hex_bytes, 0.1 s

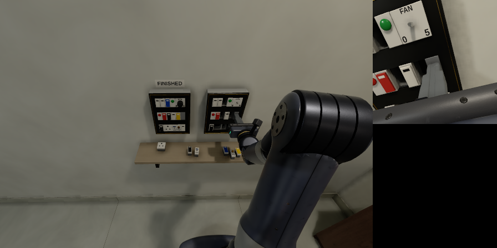R 243 422 565, -2 -2 100, 100 0 2, 0. Base. Camera 1459, 0 64 77, 100 0 0

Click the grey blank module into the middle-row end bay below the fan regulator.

8057F97C0800800800FFF800800800
